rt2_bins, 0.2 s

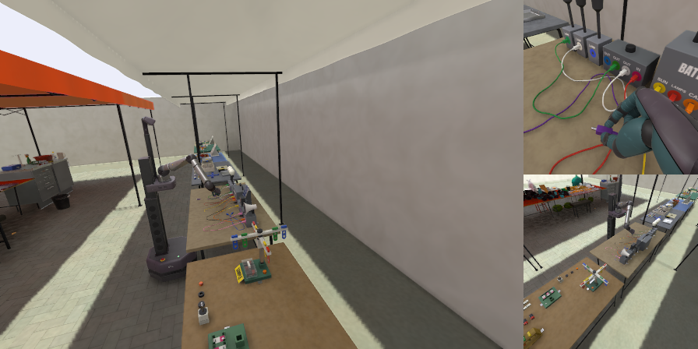R 531 -226 96, -23 51 -83, 92 40 -1, 0, tips 14 36 124, 16 57 125, 7 45 63, -10 43 56, -22 42 51. Base. Camera 386 -2406 882, 28 92 -27, 95 -31 -5

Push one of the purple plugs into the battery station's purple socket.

0 137 119 129 127 128 99 254 128 128 128 128 128 128 128 128 128 128 128 128 128 128 128 128 128 128
